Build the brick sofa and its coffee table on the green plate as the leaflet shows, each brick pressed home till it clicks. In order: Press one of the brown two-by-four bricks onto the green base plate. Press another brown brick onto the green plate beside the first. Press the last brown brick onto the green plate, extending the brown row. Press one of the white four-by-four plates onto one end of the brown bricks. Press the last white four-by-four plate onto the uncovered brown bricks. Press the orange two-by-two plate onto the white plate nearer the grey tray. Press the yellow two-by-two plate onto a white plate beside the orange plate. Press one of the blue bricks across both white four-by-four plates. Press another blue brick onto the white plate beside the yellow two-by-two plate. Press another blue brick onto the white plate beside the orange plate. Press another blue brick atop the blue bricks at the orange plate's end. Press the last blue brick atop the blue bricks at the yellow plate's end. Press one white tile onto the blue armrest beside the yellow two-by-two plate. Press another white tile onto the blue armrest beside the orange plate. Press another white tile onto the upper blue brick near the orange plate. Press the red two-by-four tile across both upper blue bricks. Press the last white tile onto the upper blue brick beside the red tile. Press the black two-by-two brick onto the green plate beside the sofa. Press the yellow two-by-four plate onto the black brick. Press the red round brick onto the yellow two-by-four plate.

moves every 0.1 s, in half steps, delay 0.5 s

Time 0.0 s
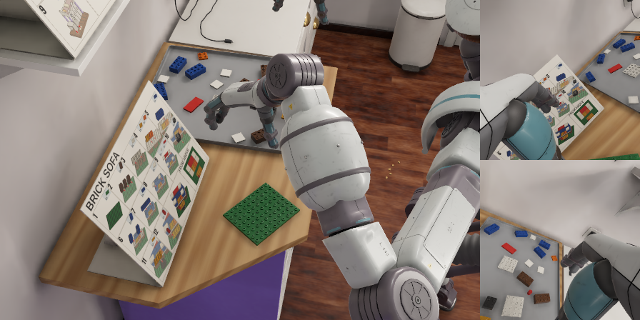C548 R543717579500600500413500549119t521486652i530630654m506630655e634689656 L502723468501600500587500451119t521514652i530370654m506370654e566718359

hold
B501502500
B502507500
B504514500
B506521500
B507527500
B508531501
B510534501
B510535500
B510535500
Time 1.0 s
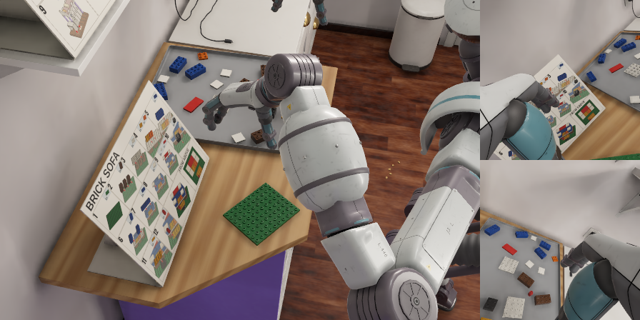C548 R541717578499600500413499549119t521486652i530630654m506630655e632689654 L501722466500600500587500451119t521514652i530370654m506370654e564718357

B509533500
B509530501
B507526500
B506520500
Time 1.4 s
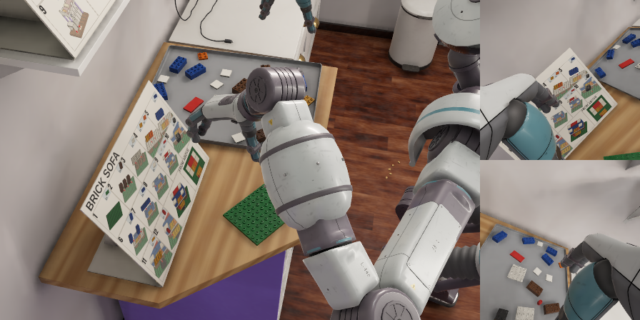C548 R532717568500600500413499549119t521486652i530630654m506630655e622689645 L492723456500600500587500451119t521514652i530370654m506370654e555718348

B504513500
B502506500
hold
hold
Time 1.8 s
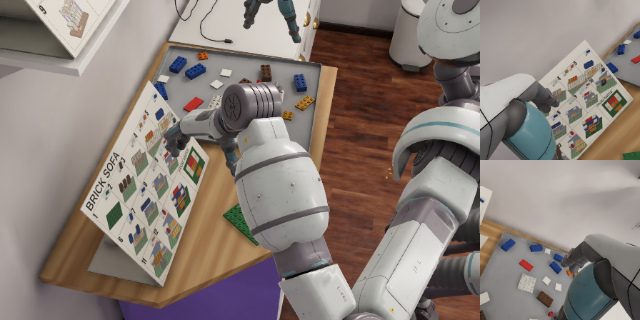C548 R521717557500600500413500549119t521486652i530630654m506630655e612689635 L481723446501600500587500451119t521514652i530370654m506370654e545718338

hold
hold
hold
hold
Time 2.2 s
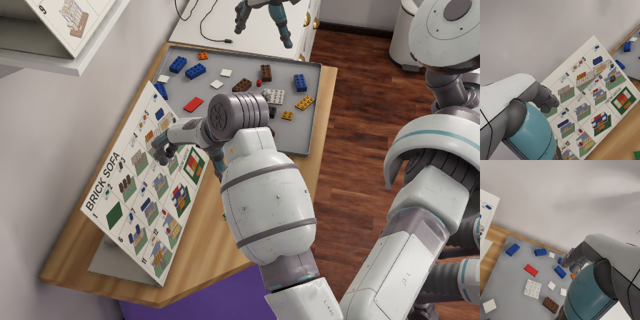C548 R516717553500600501413500549119t521486652i530630654m506630655e607689630 L476723441501600500587499451119t521514652i530370654m506370654e540718333

Ri498500500m500485500
Ri495500500m500452488
Ri493500499m502431459
Ri494500499m503443442
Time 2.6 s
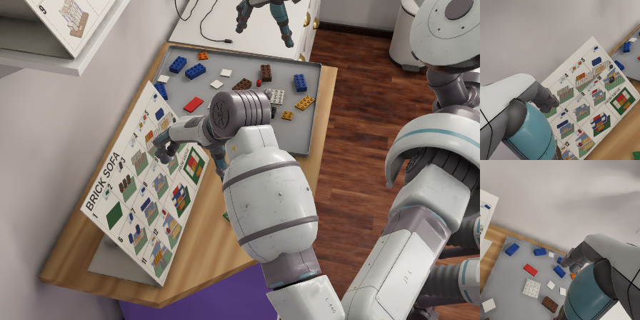C548 R517717553500600500413500549119t521486652i530630654m506630655e608689631 L477723442500600500587500451119t521514652i530370654m506370654e540718334

Rm503472452
hold
hold
hold
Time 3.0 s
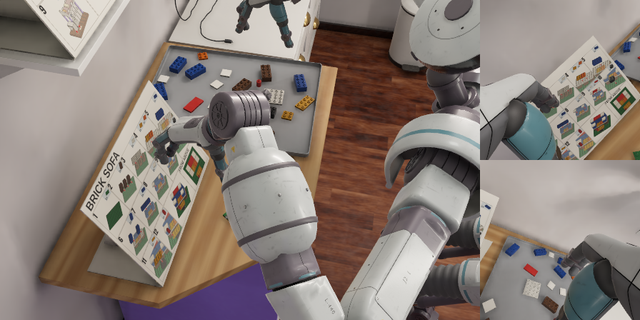C548 R517717553500600500413500549113t521486652i528629654m506611653e608689630 L477723442501600500587500451119t521514652i530370654m506370654e540718333

hold
hold
hold
R501508497500492500500t500501500i499492502 L497498495
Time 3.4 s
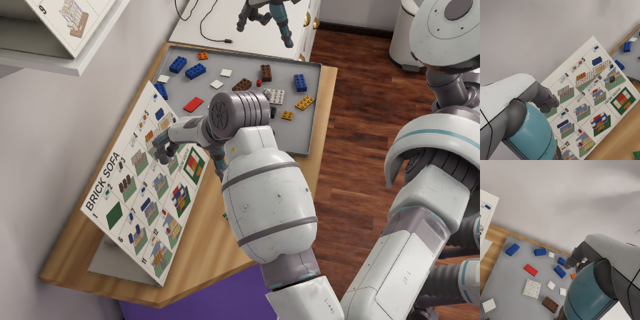C548 R517717553500600500413500549085t521486652i522629653m509555595e608689630 L477723442501600500587500451119t521514652i530370654m506370654e540718333

R502518495500482500500t500504501i499490502 L491498489
R500534491500472500500t500508501 L482498476
R499546487500466500500t500509501 L473500465
R500562479498464501500t500505501i501497501m500500499 L464502452
R500574475498464501500t500510502i501490502m500500497e512550516 L455502440
R500588472497464499500t499502500i500499500m500500499e509554516 L449500430
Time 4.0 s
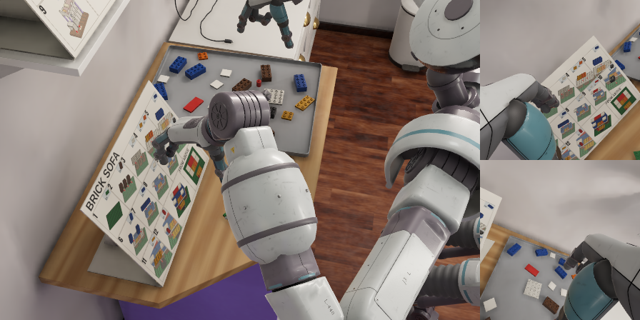C548 R517718553500600501411500546082t522487652i521625654m509554593e608689631 L476723441500600500587500451119t521514652i530370654m506370654e540719334

R501598469497464499500t500506501i500495501m500500499e504564511 L445498423
R502606467498464501500t500509501i500493501m500500496e500570509 L446498425
R501608465498464501500t500497499i500504499m500500501e503566510 L450498432
R501612465497462499500 L459502443
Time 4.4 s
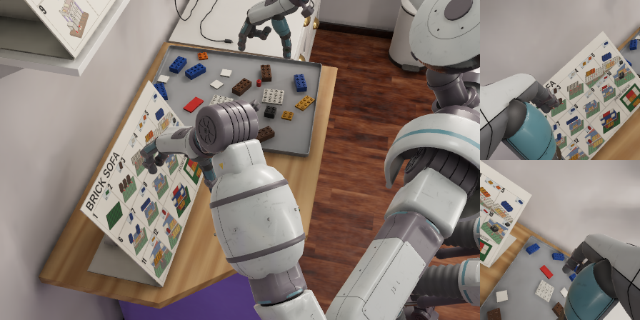C548 R517729549499600501403499523070t522496653i521618655m509554593e610698634 L470723433501600501587500451119t521514652i530370654m506370654e536733337

R500604468498462501500 L466498452
R500598472498464501500 L476500465
R501588477498464501500e506550503 L482498476
R501574481497466499500 L489500485
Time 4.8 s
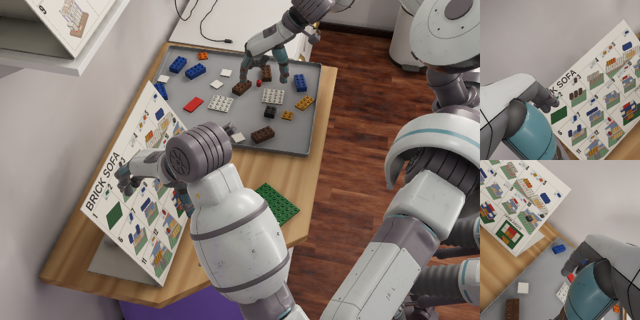C548 R517749543500600501400500497057t521504655i522610657m509554589e610709636 L459723418501600501587500451119t521514652i530370654m506370654e535743339

R502560487498470501500 L495500491
R501546493498476501500 L498500497
R500532496498484501500
R499520498499492498500 L500500500
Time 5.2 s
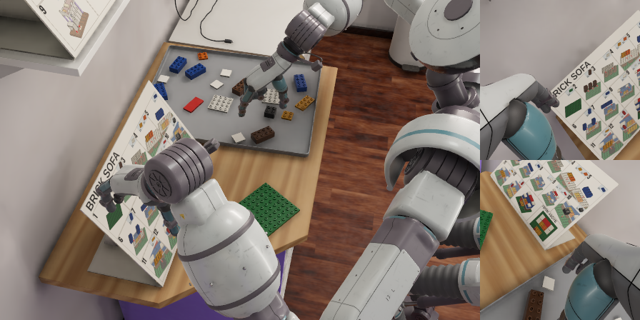C548 R517770536500600501404500471069t521497653i521619655m509554592e610724637 L453723409501600501587500451119t521514652i530370654m506370654e535745340

R500512500
hold
hold
R500500500
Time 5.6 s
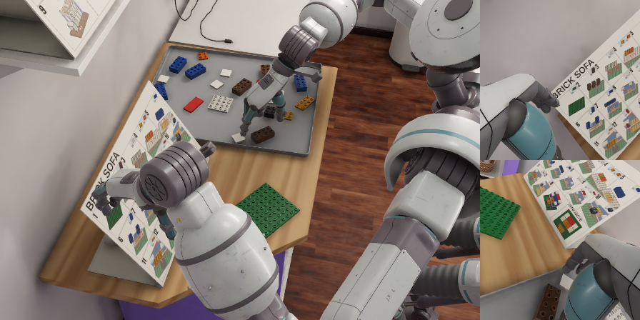C548 R517782534500600500412500452069t521497653i521619655m509554592e611731637 L451722407501600500587500451119t521514652i530370654m506370654e535745340

hold
R500502500t500502500i500498500
R496508500500498500500t500506500i500495500
R493516499t500509500i500491500
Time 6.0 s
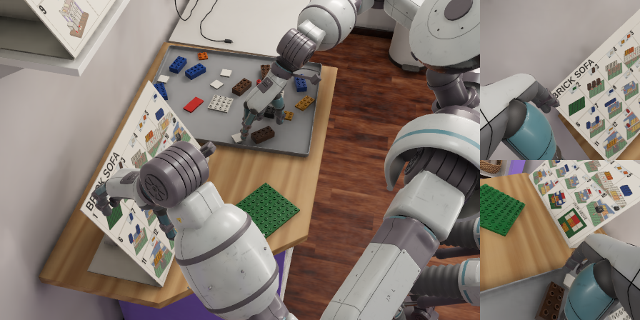C548 R517784534500600500413500450069t521497653i521619655m509554592e611732637 L451722407500600500587500451119t521514652i530370654m506370654e535745339

R491522500t500505500i500495500
R491524500t500505500i500495500
R496524500t500504500i500496500e500508500
R500526500t501513500i501488500m500500497e503508501
R500524500t500501500i500499500m500500501
R501524502m500500501
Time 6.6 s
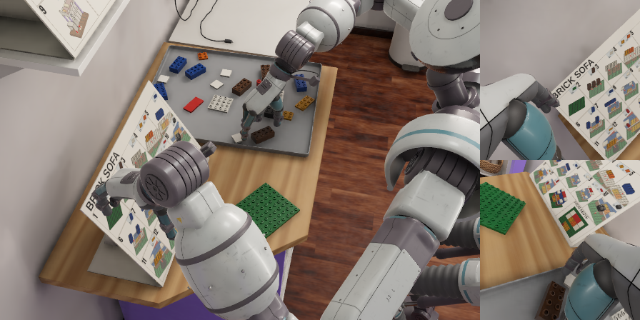C548 R516786534501600500414500449059t521504653i522612655m509554592e610733637 L451722407500600500587500451119t521514652i530370654m506370654e535745339

R500530500
R501532502i500502500
R501534502t500498500i500503500
Ri500504500
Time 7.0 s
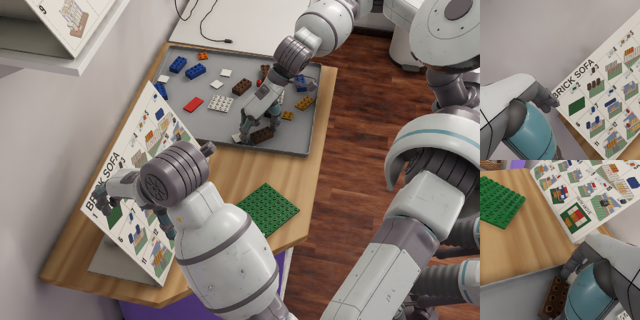C548 R515790534500600500414500449050t521510653i522607654m509554591e610736636 L452722407500600500587500451119t521514652i530370654m506370654e535745339

Rt501497500
Rt501497501
Ri500505501
hold
R501534502500500500500i500506500
R501528502t501496500
R501520502i500506500
R501512502t501502500i501499500
R501508502t501507500i501494500m500500497
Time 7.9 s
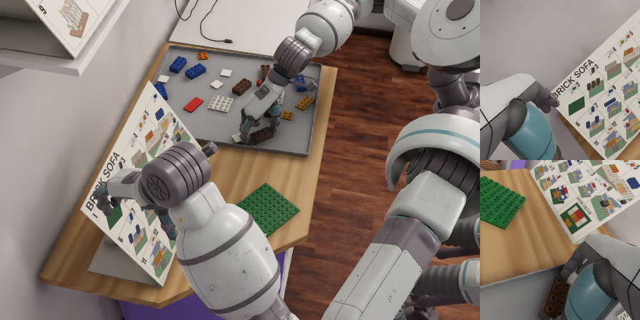C548 R515790534500600500414500449050t521509653i521606654m509554593e610736636 L452722407500600500587500451119t521514652i530370654m506370654e535745340

Rt500513500i501488500m500499496
Rt500517499i501484500
Rt500509500i501490500m500500496
R501508502t500501500i500498500m500500496
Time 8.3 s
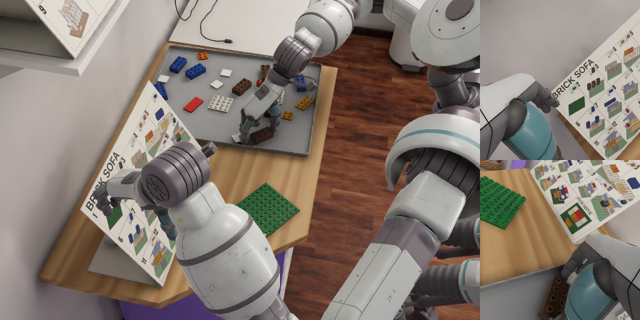C548 R515790534500600500414500449052t521509654i521608655m509554593e610736636 L452722407500600500587500451119t521514652i530370654m506370654e535745339

R501506502t500504499i500495499m500500496
R501498502t500503500i500497500m500500496
R501488502t500502500m500501497
R500480500t500499500i500501500m500501500
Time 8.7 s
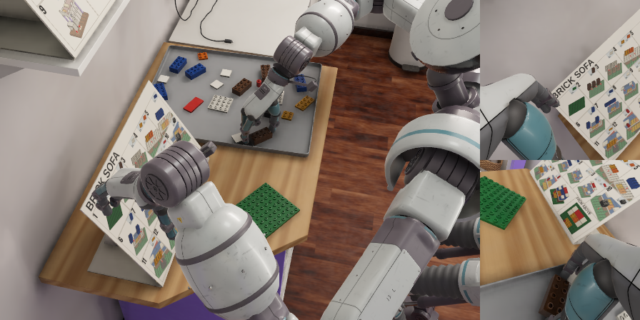C548 R515790534500600500414500449040t521516654i522601655m509553589e610736636 L452722407500600500587500451119t521514652i530370654m506370654e535745339

R500478500m500500504
R502484499m500500506e498484501
R500490500t500501500m500500505
Rt500491500i500507500m500500504
